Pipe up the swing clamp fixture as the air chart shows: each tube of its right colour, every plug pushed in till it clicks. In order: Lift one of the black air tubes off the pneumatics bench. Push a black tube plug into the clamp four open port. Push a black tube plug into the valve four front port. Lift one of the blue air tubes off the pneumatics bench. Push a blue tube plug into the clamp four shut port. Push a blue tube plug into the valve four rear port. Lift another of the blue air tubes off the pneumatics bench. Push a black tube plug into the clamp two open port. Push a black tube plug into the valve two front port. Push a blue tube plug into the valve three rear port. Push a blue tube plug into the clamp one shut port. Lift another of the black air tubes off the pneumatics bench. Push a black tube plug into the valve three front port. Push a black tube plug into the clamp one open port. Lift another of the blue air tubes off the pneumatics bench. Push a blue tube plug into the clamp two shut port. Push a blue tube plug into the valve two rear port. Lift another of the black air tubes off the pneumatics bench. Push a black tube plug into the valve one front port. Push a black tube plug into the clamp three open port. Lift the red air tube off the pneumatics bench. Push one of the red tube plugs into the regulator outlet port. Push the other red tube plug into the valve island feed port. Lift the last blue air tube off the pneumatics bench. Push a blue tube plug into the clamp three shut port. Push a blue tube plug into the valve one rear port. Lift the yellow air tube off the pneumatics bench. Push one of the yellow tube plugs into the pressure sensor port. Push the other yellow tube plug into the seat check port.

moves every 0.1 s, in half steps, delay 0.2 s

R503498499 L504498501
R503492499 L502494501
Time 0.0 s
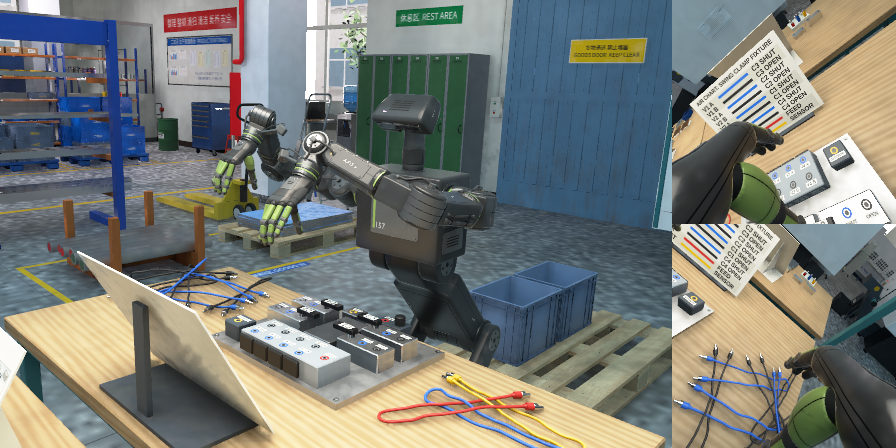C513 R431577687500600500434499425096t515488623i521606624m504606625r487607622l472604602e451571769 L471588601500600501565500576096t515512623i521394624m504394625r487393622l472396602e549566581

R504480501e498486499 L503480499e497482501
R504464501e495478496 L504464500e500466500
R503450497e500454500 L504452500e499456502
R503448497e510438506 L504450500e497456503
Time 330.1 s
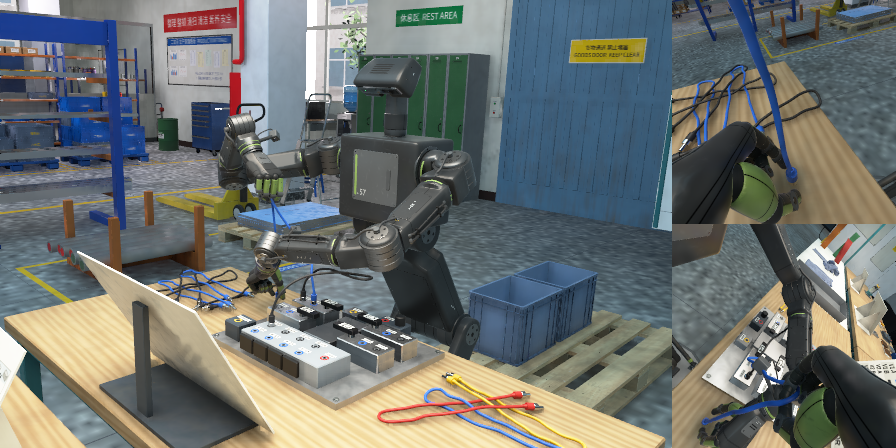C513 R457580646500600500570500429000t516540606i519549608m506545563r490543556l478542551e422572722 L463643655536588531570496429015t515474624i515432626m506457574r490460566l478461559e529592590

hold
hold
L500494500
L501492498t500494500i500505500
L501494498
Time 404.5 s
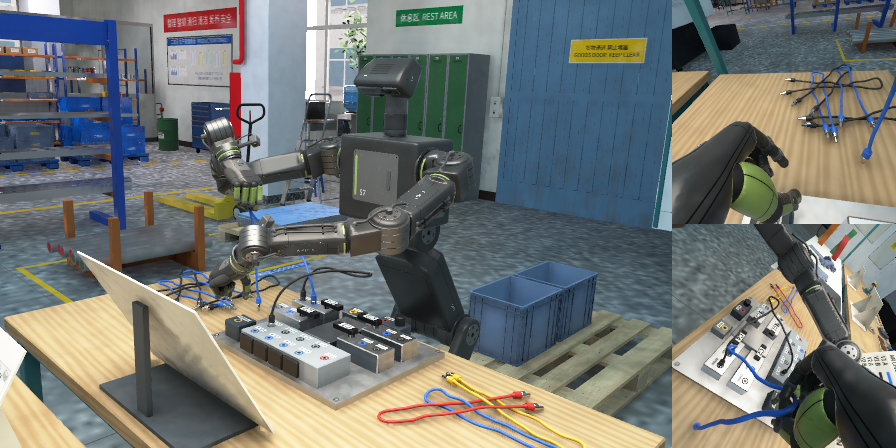C513 R446582629500600500570500429000t516540606i520549608m506545563r490543556l478542551e423573707 L443628608520586546593498463016t515474624i515429626m506456574r490460566l479461559e529581583

L509540594498528493500e460512547
L510538590498528493500
L513534582498526495500
L521528568497520497500
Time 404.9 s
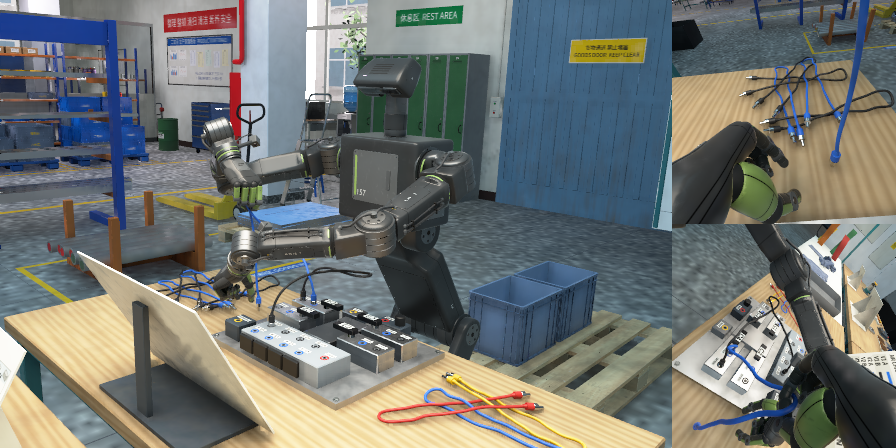C513 R446582629500600500570500429000t516540606i520549608m506545563r490543556l478542551e423573707 L445637628533586539583493445016t515474624i515429626m506456574r490460566l479461559e521584592

L527522553499512497500
L529512537500506500500
L525506525
L515500512
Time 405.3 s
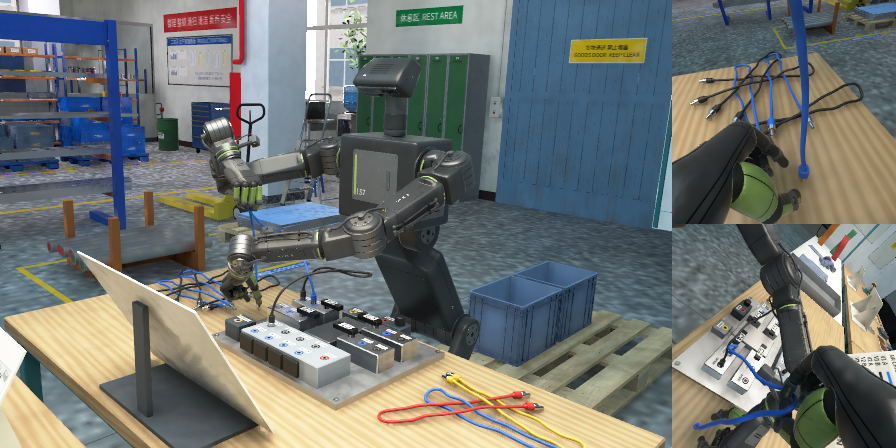C513 R446582629500600500570500429000t516540606i520549608m506545563r490543556l478542551e423573707 L449643641540585533575490435016t515474624i515429626m506456574r490460566l479461559e521588596

L507498505
hold
hold
hold
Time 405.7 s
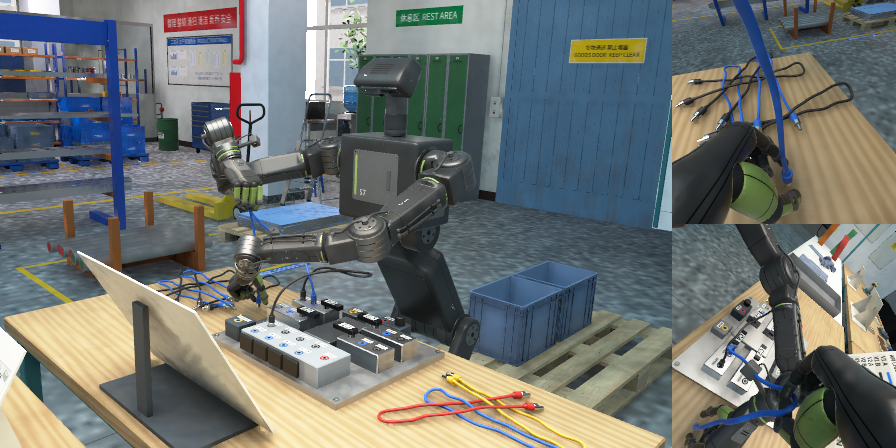C513 R446582629500600500570500429000t516540606i520549608m506545563r490543556l478542551e423573707 L452643644540585533575490434016t515474624i515429626m506456574r490460566l479461559e522588595

L503496499
L503494499t500495500i500507500
hold
Lt500495500i501508500
Lt500496500i501507500
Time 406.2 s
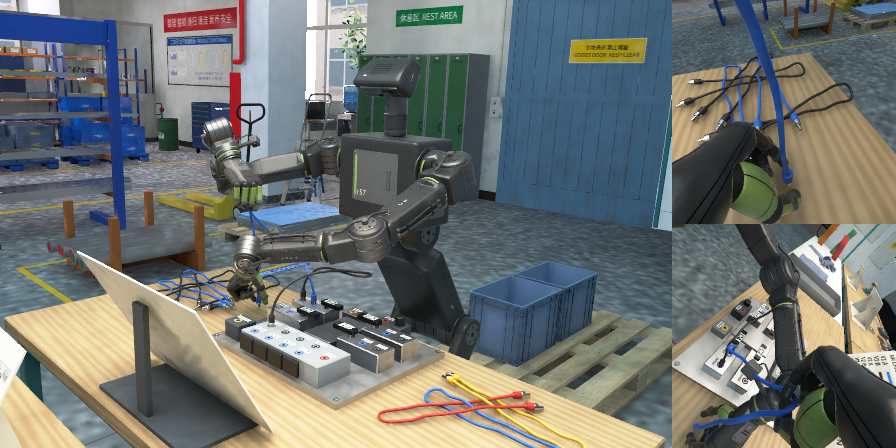C513 R446582629500600500570500429000t516540606i520549608m506545563r490543556l478542551e423573707 L452643643540585533575490434010t515470624i515434627m506456574r490460566l479461559e522588595

Lt500496500i501507500
Lt500496500i501508500
Lt500496499i501507498
Lt501487495i502515494m500500498r500500498l500500498
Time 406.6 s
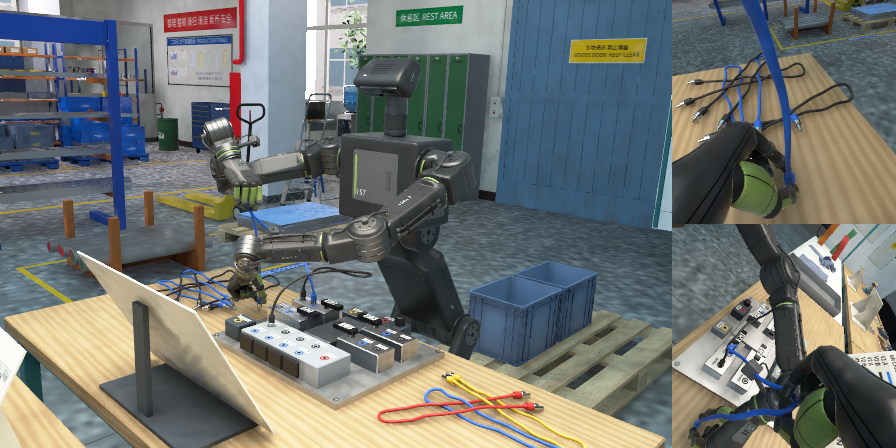C513 R446582629500600500570500429000t516540606i520549608m506545563r490543556l478542551e423573707 L452643643540585533575490434005t515468625i516440627m506456574r490460566l479461559e522588595

Lt502478492i503522490m500500497r500500497
Lt502476490i504523489m500500497l501500497
Li504523490m500500497r500500497
Lm500500497r500500497l501499498
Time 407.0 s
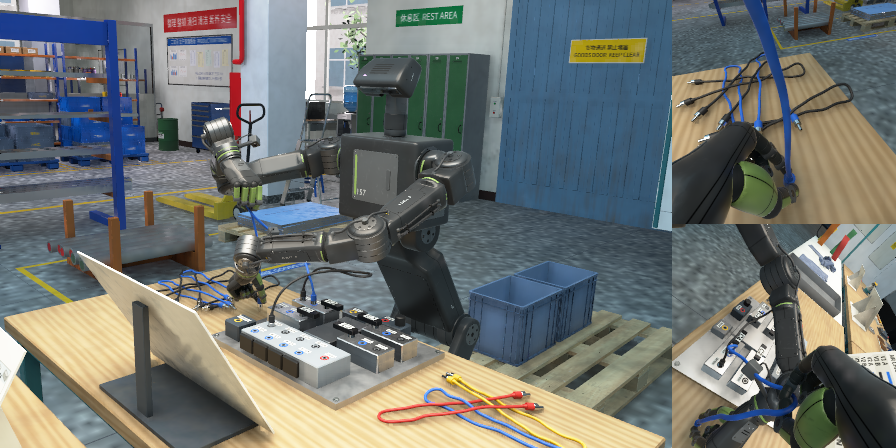C513 R446582629500600500570500429000t516540606i520549608m506545563r490543556l478542551e423573707 L452643643540585533575490434002t515467624i516443626m506456572r491460563l479461558e522588595

Lt502478492i503525490m500500497l500500498
Lt503479492i502525489m500500497r499500497l500500498
Lt504486496i500519493m500500497l500500498
Lt503492498i500512496r500500498
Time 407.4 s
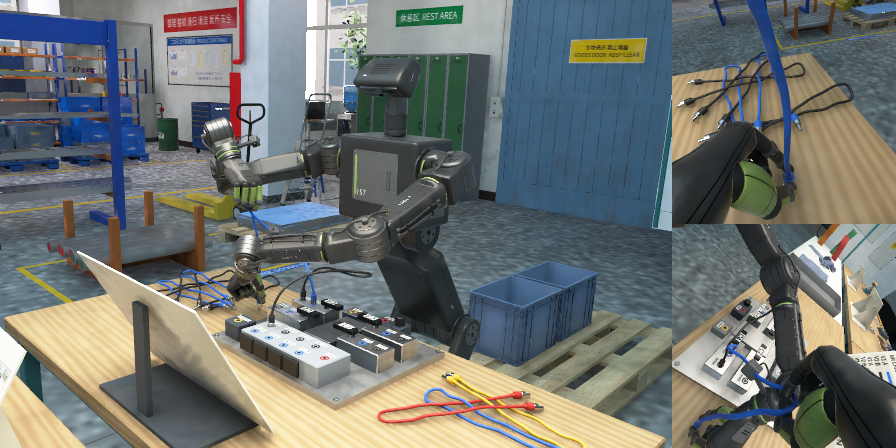C513 R446582629500600500570500429000t516540606i520549608m506545563r490543556l478542551e423573707 L452643643540585533575490434001t513465623i518442627m506456568r491460560l479460555e522588595

Lt501496499i502504499m500500501r500500501l500500501
Lt499500499i502499500m500500502
Lt499501499i502497500
Lt499504500i501495500r500500501
